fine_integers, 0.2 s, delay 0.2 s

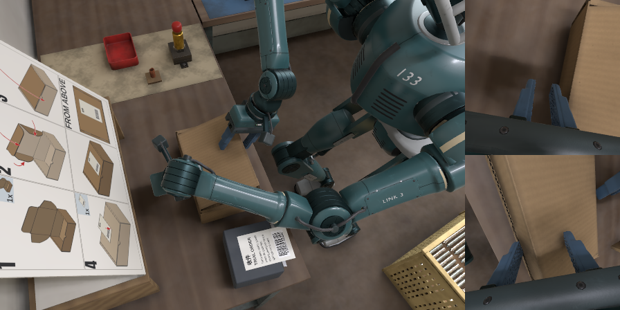R 445 -24 857, 40 1 -92, 92 -1 40, 60. L 610 11 823, 4 -42 -91, -100 1 -5, 22. Base. Camera 622 376 1591, -19 -44 -88, -94 33 4
44501,-2435,85700,20061,19935,4260,6007,61029,1104,82312,19737,-20224,4895,2181,0,0,0

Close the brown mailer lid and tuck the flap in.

43724,-2590,84059,21691,21568,1275,5976,62716,10803,86075,20192,-22642,8340,2181,-2,-2,1
